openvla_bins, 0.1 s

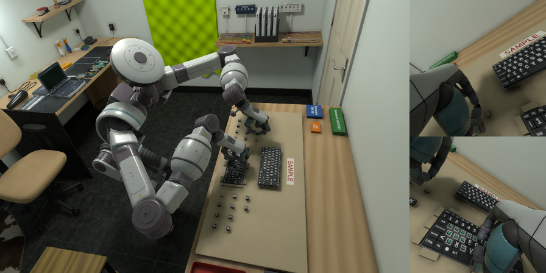R 148 117 1280, 10 74 66, 94 14 -31, 5, tips 24 40 134, 26 77 136, 9 55 86. L 272 -13 1373, 11 75 65, -98 -2 18, 1, tips 24 -43 133, 27 -72 135, 9 -56 79. Camera 964, -11 -75 -65

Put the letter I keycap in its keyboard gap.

123 128 128 129 125 132 11 128 128 128 128 128 128 128 128 128 128 128 128 128 128 128 0 128 128 128 128 128 128 128 128 128
